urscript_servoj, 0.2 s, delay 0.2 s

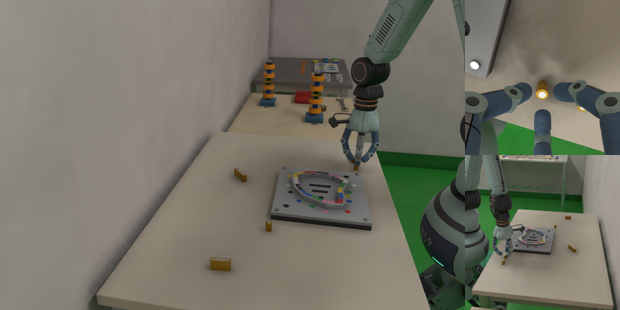R joints 54 8 140 17 28 44, 159 -246 37, 0 0 -100, -38 -93 0, 25, tips 0 -20 147, 18 10 146, -17 10 146. Torso joints 231. Base. Camera 574 731 484, -5 -91 -40, -100 5 0
servoj([0.9408, 0.1312, 2.4387, 0.2949, 0.4942, 0.7606])
rq_move(210)
set_thumb([0.000, -0.020, 0.147])
set_index([0.018, 0.010, 0.146])
set_middle([-0.017, 0.010, 0.146])
set_torso([0.231])
set_base([0.000, 0.000, 0.0000])

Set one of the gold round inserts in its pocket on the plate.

servoj([0.9365, 0.1768, 2.4483, 0.3276, 0.4411, 0.7175])
rq_move(231)
set_thumb([0.000, -0.015, 0.147])
set_index([0.010, 0.005, 0.146])
set_middle([-0.013, 0.008, 0.146])
